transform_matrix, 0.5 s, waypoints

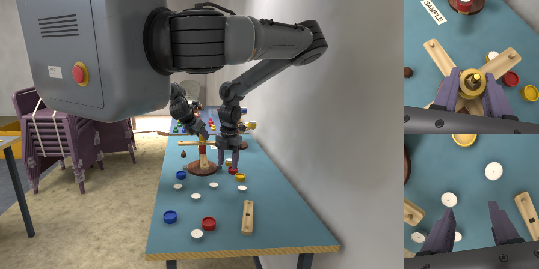R 408 -150 924, 1 0 -100, -3 -100 0, 50. L 523 37 976, 70 -11 -71, -16 -99 0, 35. Base. Camera -364 -499 1336, 81 49 -33, 52 -85 1
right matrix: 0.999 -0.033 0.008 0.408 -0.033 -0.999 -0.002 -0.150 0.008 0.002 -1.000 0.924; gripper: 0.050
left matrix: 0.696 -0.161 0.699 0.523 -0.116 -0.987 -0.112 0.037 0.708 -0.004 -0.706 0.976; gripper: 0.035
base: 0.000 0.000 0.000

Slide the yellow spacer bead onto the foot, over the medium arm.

left matrix: 0.697 -0.161 0.699 0.523 -0.116 -0.987 -0.112 0.037 0.708 -0.003 -0.706 0.975; gripper: 0.054
